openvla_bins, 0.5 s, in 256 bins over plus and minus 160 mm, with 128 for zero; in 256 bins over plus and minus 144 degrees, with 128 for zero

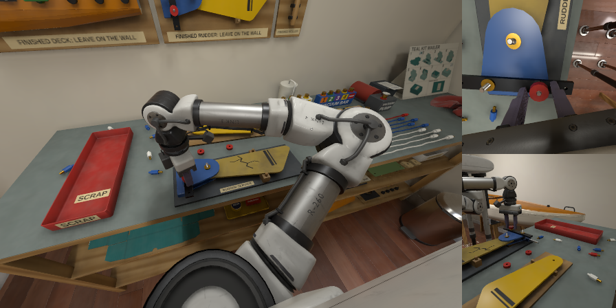R -137 69 482, 0 70 71, 55 59 -59, 38. Base. Camera 474, 0 -71 -71

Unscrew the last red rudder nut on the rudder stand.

128 128 128 128 166 166 88 128 128 128
